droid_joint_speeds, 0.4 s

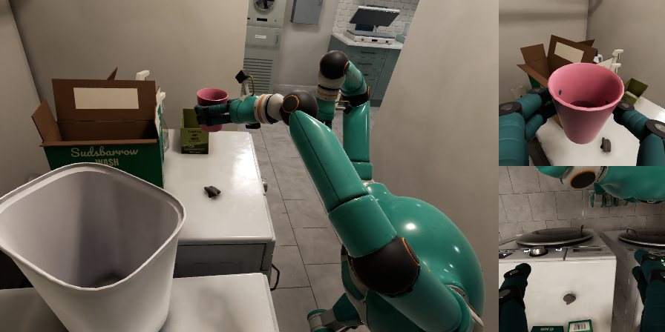R joints 40 144 35 98 -23 114 137, 262 -242 260, 0 0 -100, 0 100 0, 126, tips 0 -75 146, 12 74 147, -12 74 147. L joints 157 41 -75 70 -88 52 -56, 577 -151 398, 68 -66 -32, -70 -72 1, 56, tips 0 39 145, 12 -34 146, -12 -34 146. Torso joints 383. Camera 601 517 702, -16 -81 -57, -99 12 10

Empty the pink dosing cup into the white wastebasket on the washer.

[0.00, 0.00, 0.00, 0.00, 0.00, 0.00, 0.00, 0.00, 0.000, 0.000, 0.000, 0.000, 0.000, 0.000, 0.000, 0.000, 0.000, 0.03, 0.15, -0.14, -0.19, -0.18, 0.11, 0.04, 0.67, 0.000, 0.000, 0.000, 0.000, 0.000, 0.000, 0.000, 0.000, 0.000, 0.000]
